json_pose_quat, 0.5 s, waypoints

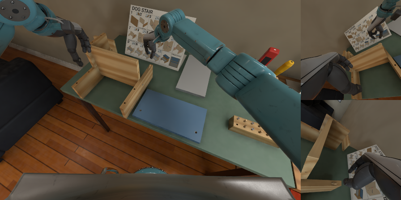R 671 13 984, 5 5 -100, 83 55 7, 10, tips 15 29 124, 15 65 125, 6 44 74. L 496 239 1102, 0 0 -100, -100 1 0, 58, tips 15 -10 125, 21 -84 125, 4 -83 125. Base. Camera 133 0 1368, 56 1 -83, 2 -100 0
{"right": {"position": [0.671, 0.013, 0.984], "rotation": [0.013, 0.472, 0.881, 0.034], "gripper": 0.010, "thumb": [0.015, 0.029, 0.124], "index": [0.015, 0.065, 0.125], "middle": [0.006, 0.044, 0.074]}, "left": {"position": [0.496, 0.239, 1.102], "rotation": [0.002, -0.705, 0.709, 0.001], "gripper": 0.058, "thumb": [0.015, -0.010, 0.125], "index": [0.021, -0.084, 0.125], "middle": [0.004, -0.083, 0.125]}, "base": [0.000, 0.000, 0.000]}

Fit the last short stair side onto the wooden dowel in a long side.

{"right": {"position": [0.671, 0.015, 0.984], "rotation": [0.012, 0.468, 0.883, 0.033], "gripper": 0.011, "index": [0.015, 0.065, 0.126], "middle": [0.007, 0.044, 0.074]}, "left": {"rotation": [0.001, -0.705, 0.709, 0.000], "thumb": [0.015, -0.009, 0.125]}, "base": [0.030, 0.142, -0.229]}
